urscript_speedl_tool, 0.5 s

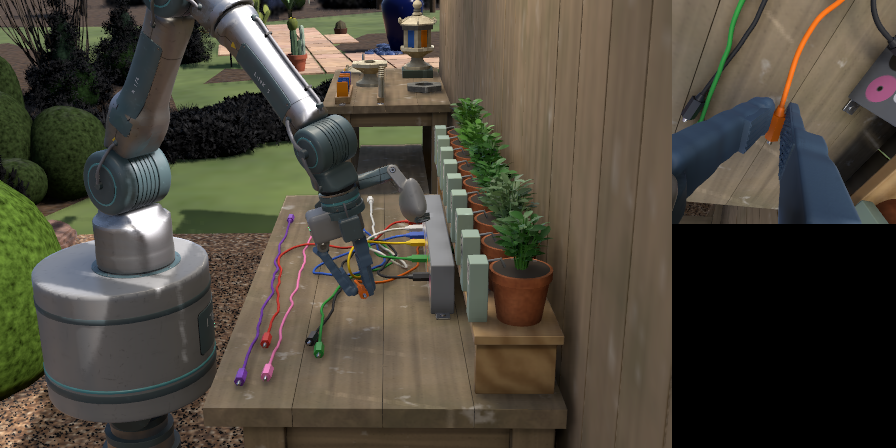R 32 538 1295, 23 97 3, 96 -23 18, 12. Base. Camera 610, -1 31 95, 100 3 0

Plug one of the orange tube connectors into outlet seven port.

speedl(in_tool([0.070, 0.004, -0.037, 0.00, 0.25, -1.09]), a=5)
rq_move(255)
set_base([0.000, 0.000, 0.000])
